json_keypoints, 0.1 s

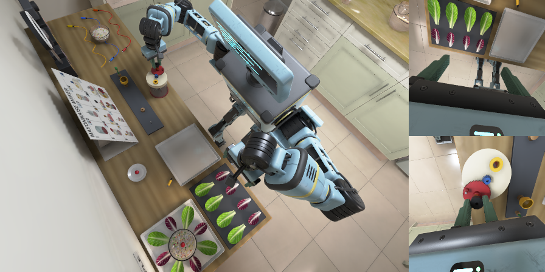R 353 -434 1020, 0 0 -100, 99 10 0, 25. L 412 241 1183, 0 0 -100, 0 -100 0, 110. Base. Camera 641 256 1819, -30 -26 -92, -81 58 10
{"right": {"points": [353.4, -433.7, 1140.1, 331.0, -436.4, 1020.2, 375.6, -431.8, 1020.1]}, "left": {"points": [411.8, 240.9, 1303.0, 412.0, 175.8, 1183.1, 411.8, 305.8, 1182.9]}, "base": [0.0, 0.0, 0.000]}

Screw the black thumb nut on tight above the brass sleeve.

{"right": {"points": [353.3, -434.9, 1136.2, 343.6, -431.7, 1016.2, 362.4, -438.7, 1016.2]}, "left": {"points": [412.4, 240.1, 1302.9, 412.6, 175.0, 1183.0, 412.4, 305.0, 1182.9]}}
